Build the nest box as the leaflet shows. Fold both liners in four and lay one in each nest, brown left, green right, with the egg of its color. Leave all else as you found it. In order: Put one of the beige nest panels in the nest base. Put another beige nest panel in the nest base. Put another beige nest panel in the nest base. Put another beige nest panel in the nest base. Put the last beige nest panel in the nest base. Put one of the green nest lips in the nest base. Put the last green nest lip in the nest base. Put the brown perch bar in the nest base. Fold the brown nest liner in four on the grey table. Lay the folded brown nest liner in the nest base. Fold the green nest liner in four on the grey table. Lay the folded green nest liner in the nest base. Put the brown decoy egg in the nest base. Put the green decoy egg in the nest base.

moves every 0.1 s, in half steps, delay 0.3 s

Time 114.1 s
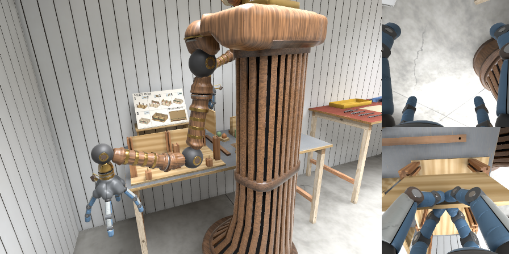C517 R523586625499600497450497413007t500487677i511497676m498514677r486504676e604487685 L406653441500600500480500598196t500610679i610500679m500390679r390500679e493614488

Rt495531475
R502500499t495531475
R504504500t495531475
R504506500t495531475
R504506500t495531475
R502506499t495531475
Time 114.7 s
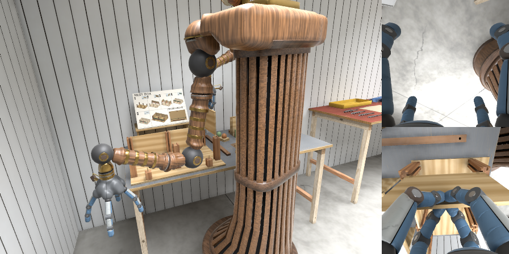C517 R523586625499600497450497413007t500487677i511497676m498514677r486504676e604487685 L406653441500600500480500598196t500610679i610500679m500390679r390500679e493614488

R502506499t495531475
R504506498t495531475
R504506498t495531475e495500498
R502506499t495531474
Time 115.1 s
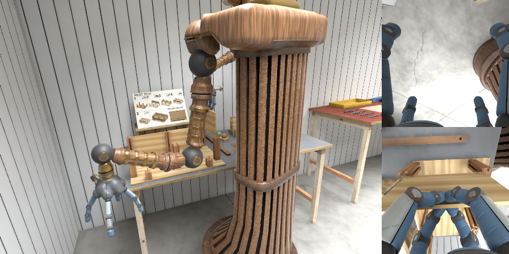C517 R523588625499600497450497413007t500487677i511497676m498514677r486504676e604489685 L406653441500600500480500598196t500610679i610500679m500390679r390500679e493614488

R502506499t495531474
R502506499t495531474
R504508498t495531475
R504506498t495531475
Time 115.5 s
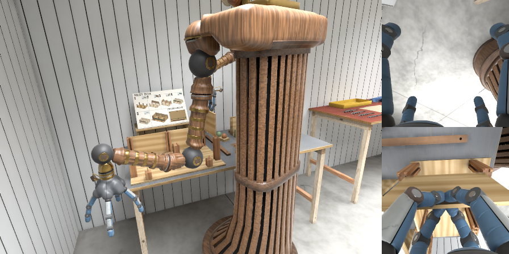C517 R523590625499600497450497414007t500487677i511497676m498514677r486504676e604489685 L406653441500600500480500598196t500610679i610500679m500390679r390500679e493615488

R504504498t495531475
R502502499t495531475
Rt495531475
Rt495531475
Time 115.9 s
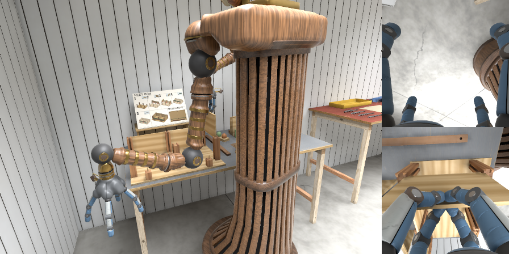C517 R523592625499600497450497413007t500487676i511497676m498514677r486504676e604491685 L406653441500600500480500598196t500610679i610500679m500390679r390500679e493615488

Rt495531474
Rt495531474
Rt495532474m518459462
R504500500t495532475
R504506500t495531474
R502508499t495532474
R502508499t495532474
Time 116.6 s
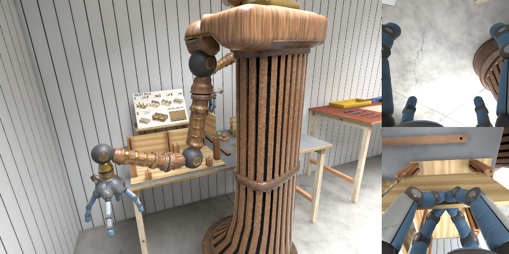C517 R523593625499600497450497413007t500487676i511497676m498514677r486504676e603491685 L406653441500600500480500598196t500610679i610500679m500390679r390500679e493615488

R504508498t495532474
R504510498t495532474
R504510498t495532474
R502508499t495532474
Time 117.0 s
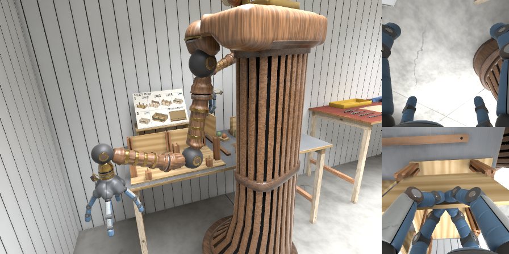C517 R523595625499600497450497413007t500487676i511497676m498514677r486504676e603493686 L406653441500600500480500598196t500610679i610500679m500390679r390500679e493615488

R502508499t495532474
R504510500t495532474
R504510500t495532474
R504508498t495532474
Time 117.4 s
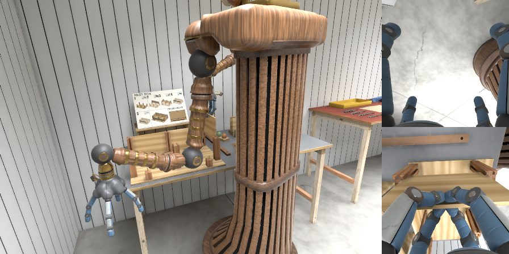C517 R523597625499600497450497413007t500487676i511497676m498514677r486504676e603495686 L406653441500600500480500598196t500610679i610500679m500390679r390500679e493615488

R502508499t495532474
R502508499t495532474e490502498
R504508498t495532474e493502499
R504508498t495532474e496502500
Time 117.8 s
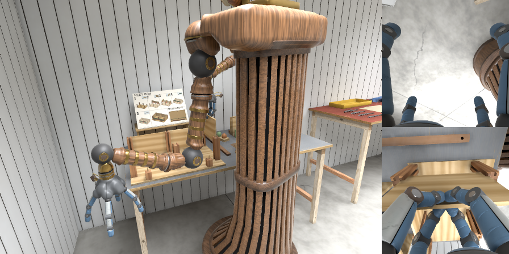C517 R523600625499600497450497414007t500487676i511497676m498514677r486504676e603497686 L406653441500600500480500598196t500610679i610500679m500390679r390500679e493615488

R504510500t495532474e495508498
R503510501t495532474
R502508499500500500500t495532474
R502508499t495532474
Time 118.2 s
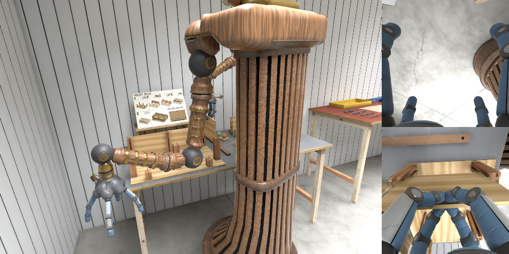C517 R523602625499600497450497414007t500487676i511497676m498514677r486504676e602497686 L406653441500600500480500598196t500610679i610500679m500390679r390500679e493614488

R504510498t494532474
R504508498t494532474
R504508500t494532474
R503510501t494532474
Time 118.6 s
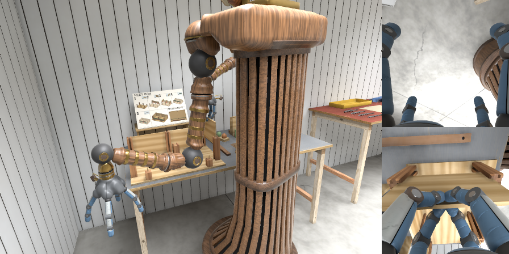C517 R523605625500600497450497414007t500487676i511497676m498514677r486504676e601500686 L406653441500600500480500598196t500610679i610500679m500390679r390500679e493615488

R502510499t494532474
R502508499t494532474
R504508498t494532474
R504508498t494532474
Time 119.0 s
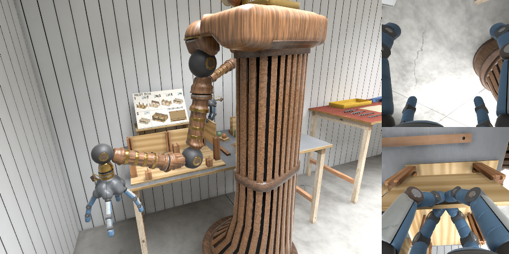C517 R523608625500600497450497414007t500487676i511497676m498514677r486504676e601501686 L406653441500600500480500598196t500610679i610500679m500390679r390500679e493615488

R504510498t494532474
R503510501t494532474
R503508501t494532474
R504508498t494532474
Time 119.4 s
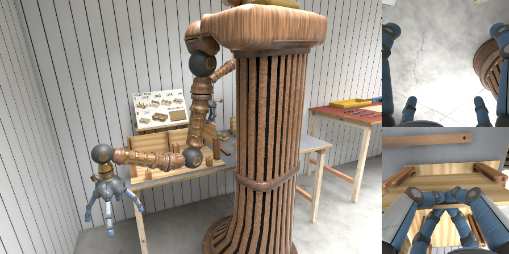C517 R523610625500600497450497414007t500487676i511497676m498514677r486504676e601503686 L406653441500600500480500598196t500610679i610500679m500390679r390500679e493615488

R504510498t494532474
R502510499t494532474
R503508501t494532474
R504508500t494532474
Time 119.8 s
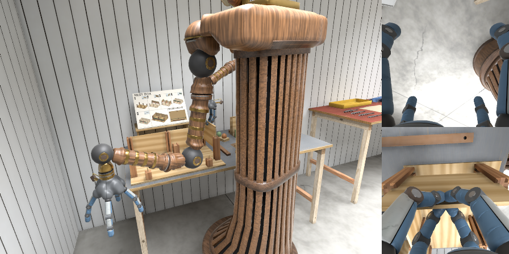C517 R523612625500600497450497414007t500487676i511497676m498514677r486504676e601505686 L406653441500600500480500598196t500610679i610500679m500390679r390500679e493615488

R504510498t494532474
R504510498t494532474
R503508501t494532474e490500498
R503508501t494532474
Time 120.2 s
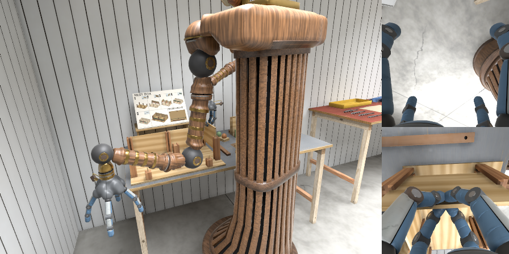C517 R523615625500600497450497414007t500487676i511497676m498514677r486504676e600507686 L406653441500600500480500598196t500610679i610500679m500390679r390500679e493615488

R504510500t494532474
R504510498t494532474
R504508498t494532474
R504510498t494532474
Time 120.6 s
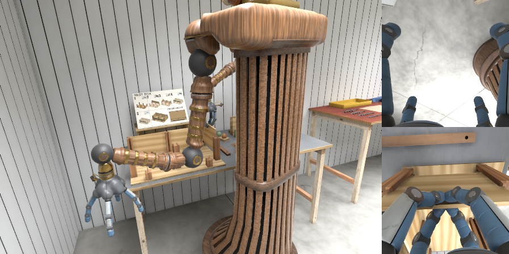C517 R523617625500600497450497414007t500487676i511497676m498514677r486504676e599508686 L406653441500600500480500598196t500610679i610500679m500390679r390500679e493614488

R504510500t494532474
R504508500t494532474
R503508501t494532474
R503510501t494532474
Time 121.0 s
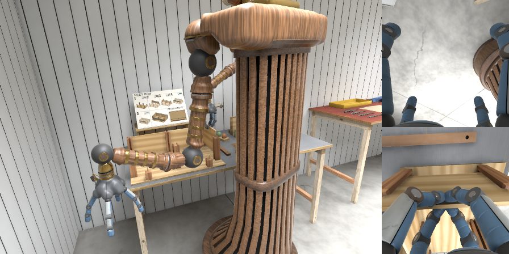C517 R523620625500600497450497414007t500487676i511497676m498514677r486504676e599510686 L406653441500600500480500598196t500610679i610500679m500390679r390500679e493614488

R504510500t494532474
R504510500t494532474
R504510500t494532474r535477471
R504510500t494532474
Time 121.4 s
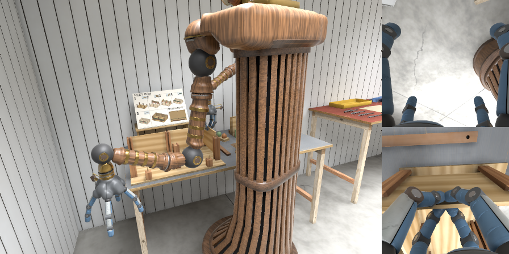C517 R523623625500600497450497414007t500487676i511497676m498514677r486504676e599512686 L406653441500600500480500598196t500610679i610500679m500390679r390500679e493614488

R504510500t494532474
R504510500t494532474
R504508500t494532474
R504508500t494532474
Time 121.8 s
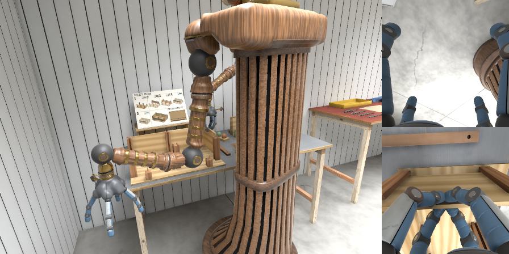C517 R523625625500600497450497414007t500487676i511498676m498514677r486504676e599513686 L406653441500600500480500598196t500610679i610500679m500390679r390500679e493614488

R504508500t494532474
R504506500t494532474
R504506500t494532474
R504506500t494532474
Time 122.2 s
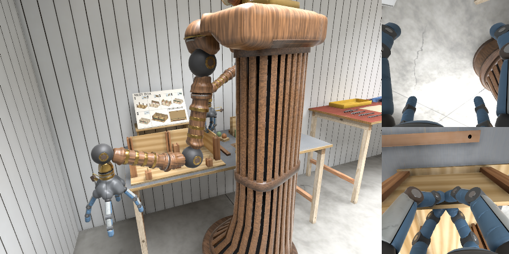C517 R523628625500600497450497414007t500487676i511498676m498514677r486504676e599516685 L406653441500600500480500598196t500610679i610500679m500390679r390500679e493614488

R504504500t494532474
R504504500t494532474
R504504500t494532474
R504504500t494531474
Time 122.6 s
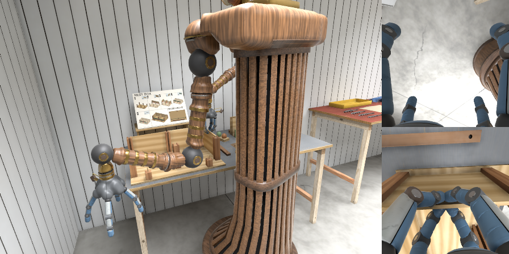C517 R523629625500600497450497414007t500487676i511498676m498514677r486504676e598516685 L406653441500600500480500598196t500610679i610500679m500390679r390500679e493614488

R504506500t494531474
R503498501t494532474
R504498500t494531475
Rt494531475
Rt494531475
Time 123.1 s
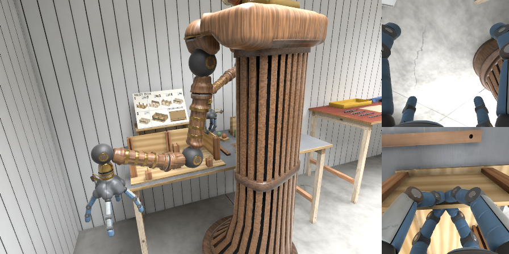C517 R523630625499600497450497414007t500487676i511498676m498514677r486504676e598517685 L406653441500600500480500598196t500610679i610500679m500390679r390500679e493614488

Rt494531475
Rt494531475
R502498499t494531475
Rt494531475
Rt494532475
Rt494532475
Rt496529477i471516478m514459464r534481472
Rt498514491i486506492m506479487r517490490
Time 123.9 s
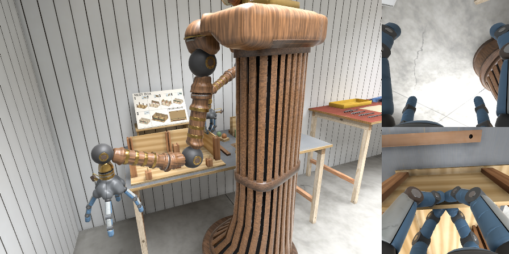C517 R523630625500600497450497414007t500487676i511497676m497514677r486504676e598517685 L406653441500600500480500598196t500610679i610500679m500390679r390500679e493614488

Rt500499500i500501500m500500501r500500501
R504500500i501501500m500501500r499500500
Rt500499499i502501499m501502499r499500499
Rt500499499i502501500m501501499r499499499
Rt500497499i504501500m501503499r497499499
Rt500491501i511502502m503508500r491496501
Rt500490502i511503502m504510501r489495502
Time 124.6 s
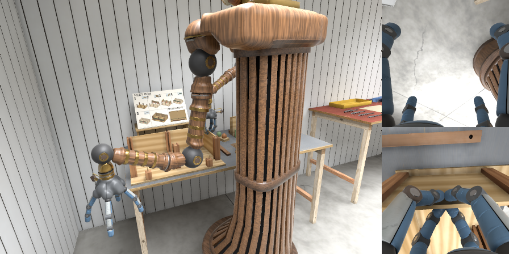C517 R523630625500600497450497414013t500484677i514497676m496517677r483505677e598517685 L406653441500600500480500598196t500610679i610500679m500390679r390500679e493614488

R502498499t500494502i508502502m503507502
Rt500498501m501502501r498498501
R502496499m500500501
R504490500i501500501
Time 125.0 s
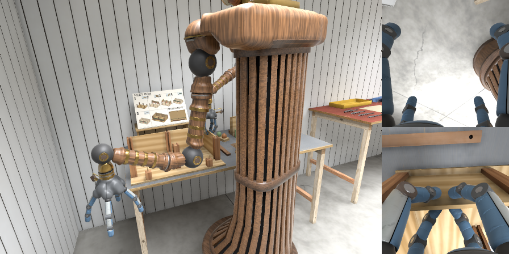C517 R523630625500600497450497414030t500475678i524499677m500525678r474501678e598517685 L406653441500600500480500598196t500610679i610500679m500390679r390500679e493614488

R504480500
R504470500
R505462502
R507456506
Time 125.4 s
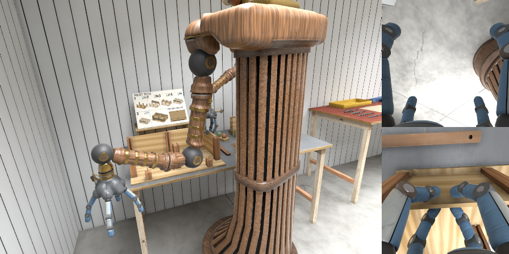C517 R523628625500600497450497414032t500474679i526500679m500526679r474500678e599516685 L406653441500600500480500598196t500610679i610500679m500390679r390500679e493614488

R511454511
R514452513
R514460512e516462502
R510474509
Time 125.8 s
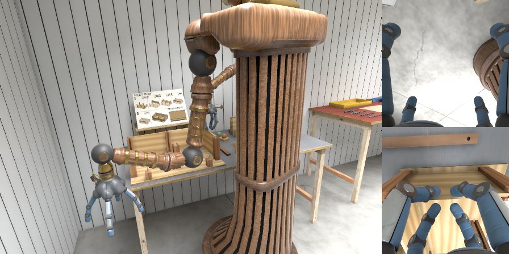C517 R524620626500600497450497414032t500474679i526500679m500526679r474500678e601511686 L406653441500600500480500598196t500610679i610500679m500390679r390500679e493614488

R506488504
R503496501
hold
hold
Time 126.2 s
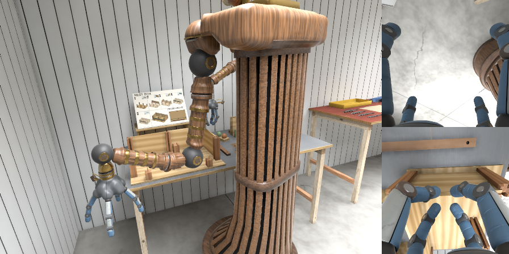C517 R526612628499600497450497414032t500474679i526500679m500526679r474500678e605504686 L406653441500600500480500598196t500610679i610500679m500390679r390500679e493614488

hold
hold
R504498500500502500500
R506498504
R514500512500506500500
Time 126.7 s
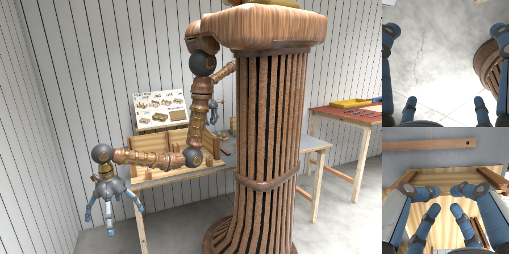C517 R526612629500600497450497414032t500474679i526500679m500526679r474500678e605503686 L406653441500600500480500598196t500610679i610500679m500390679r390500679e493614488

R522500521500510500500
R534500534500516500500
R543498545500522500500
R554500555500528500500
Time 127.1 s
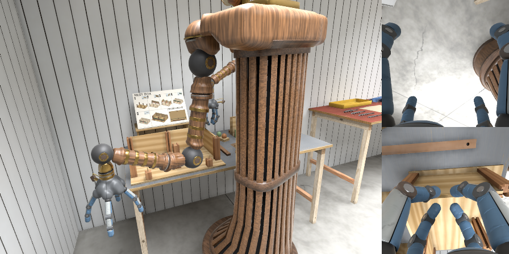C517 R528612630500600497447498415032t500474679i526500679m500526679r474500678e607503686 L406653441500600500480500598196t500610679i610500679m500390679r390500679e493614488

R561500563502532499500e584482488
R564500569502534499500
R565498570502534499500
R565500572500534500500
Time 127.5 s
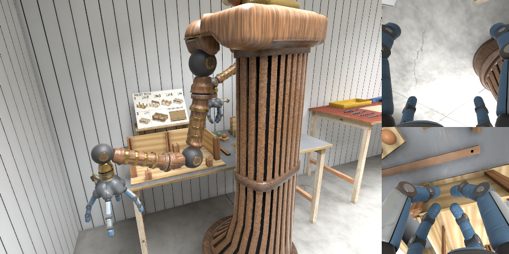C517 R537613641499600497432497427032t500474679i526500679m500526679r474500678e622502685 L406653441500600500480500598196t500610679i610500679m500390679r390500679e493614488

R565500572500534500500e582488472
R565500572502536499500e571482472
R565498570502536499500
R565498570502534499500
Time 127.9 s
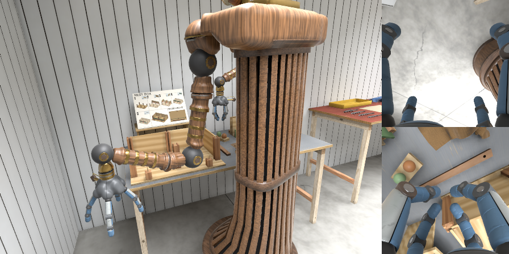C517 R553613659499600498414498449032t500474679i526500679m500526679r474500678e647498679 L406653441500600500480500598196t500610679i610500679m500390679r390500679e493614488

R566500570501534497500
R565500570501534497500e547492473
R565498570502534499500e543490473
R565498570502536499500e543492473
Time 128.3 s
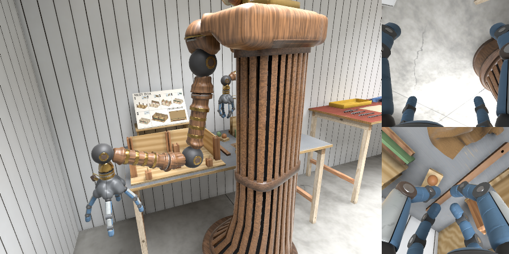C517 R565613673499600498404498471032t500474679i526500679m500526679r474500678e658496674 L406653441500600500480500598196t500610679i610500679m500390679r390500679e493614488

R565500570502536499500e537496475
R563500571502534499500
R563498571502534499500
R564498569502534499500e525504481
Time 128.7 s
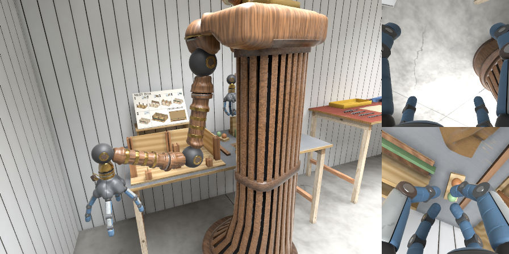C517 R580613689499600499400499498032t500474679i526500679m500526679r474500678e669495667 L406653441500600500480500598196t500610679i610500679m500390679r390500679e493614488

R564500569502534499500e518500486
R560502566502532499500
R557504563502528499500
R553512554502522499500
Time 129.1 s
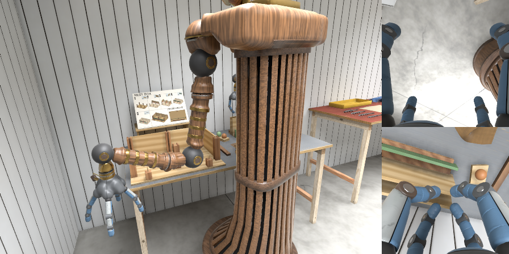C517 R594613705499600499403499524032t500474679i526500679m500526679r474500678e676495662 L406653441500600500480500598196t500610679i610500679m500390679r390500679e493614488

R545514546502518499500e502510499
R536518533501512497500
R525518524
R517514515502502499500
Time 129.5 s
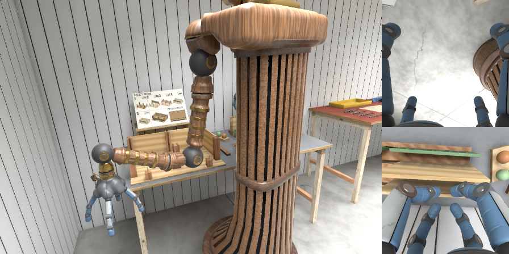C517 R606615719499600499409499542032t500474679i526500679m500526679r474500678e679498660 L406653441500600500480500598196t500610679i610500679m500390679r390500679e493614488

R513510510
hold
R502500499
hold
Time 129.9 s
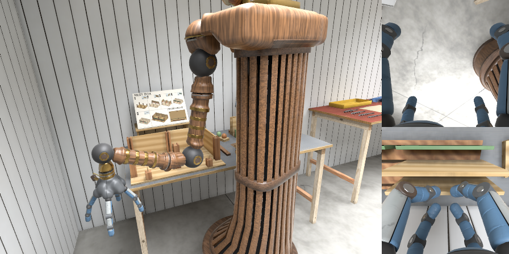C517 R611619724500600500411500546032t500474679i526500679m500526679r474500678e679501660 L406653441500600500480500598196t500610679i610500679m500390679r390500679e493614488

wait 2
R499498498
hold
R499502498
R498508496
R498510496
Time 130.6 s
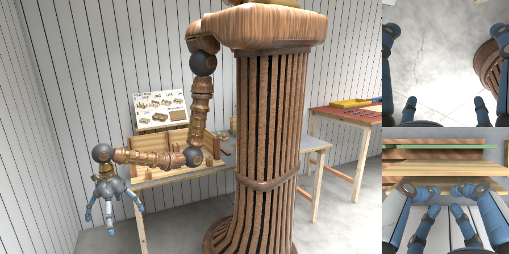C517 R612620725500600500411500546032t500474679i526500679m500526679r474500678e679502660 L406653441500600500480500598196t500610679i610500679m500390679r390500679e493614488

R498508496
R499508498
R499508498
R498508496
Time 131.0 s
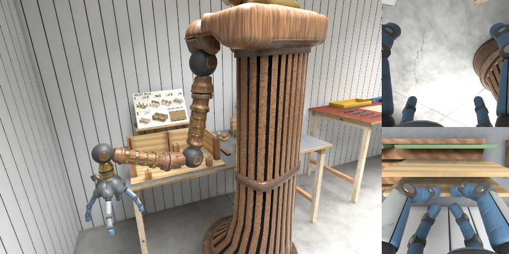C517 R612622725500600500411500546032t500474679i526500679m500526679r474500678e678503661 L406653441500600500480500598196t500610679i610500679m500390679r390500679e493614488

R498508496
R501510497
R501510497
R501510497
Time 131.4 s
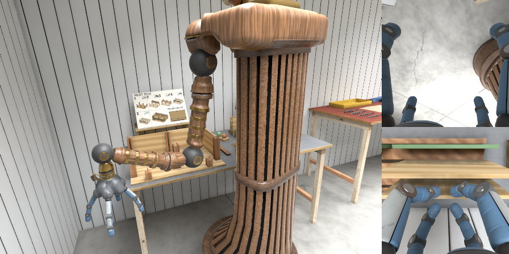C517 R611624725500600500411500546032t500474679i526500679m500526679r474500678e678505661 L406653441500600500480500598196t500610679i610500679m500390679r390500679e493614488

R499508498
R499508498e493502505
R499508498
R499508498
